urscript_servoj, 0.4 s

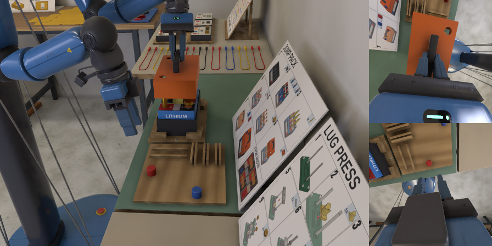R joints 24 -10 124 4 -103 -16, 379 -332 158, 20 -2 -98, -11 -99 -1, 36. L joints -22 19 98 24 -108 116, 489 -47 223, -4 -41 -91, -100 10 0, 18. Torso joints 843. Base. Camera 513 -1028 570, -1 86 -51, 100 -1 -4
servoj([0.4140, -0.1751, 2.1583, 0.0649, -1.7948, -0.2823]) # right
rq_move(159) # right
servoj([-0.3889, 0.3270, 1.7150, 0.4272, -1.8859, 2.0274]) # left
rq_move(207) # left
set_torso([0.843])
set_base([0.000, 0.000, 0.0000])

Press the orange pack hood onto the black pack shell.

servoj([-0.3885, 0.2992, 1.6480, 0.4161, -1.7980, 1.9867]) # left
rq_move(235) # left
